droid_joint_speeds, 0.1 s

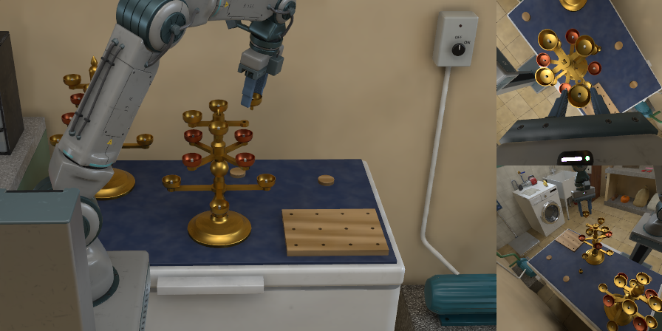R joints 71 24 31 85 0 77 79, 428 -347 365, 11 19 -98, 86 -52 -1, 41. Torso joints 606. Base. Camera -1047 -278 1019, 87 -4 -49, -4 -100 1

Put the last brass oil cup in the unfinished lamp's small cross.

[-0.06, -0.01, -0.01, 0.19, 0.01, -0.20, 0.05, 0.99, 0.000, 0.000, 0.000, 0.00]
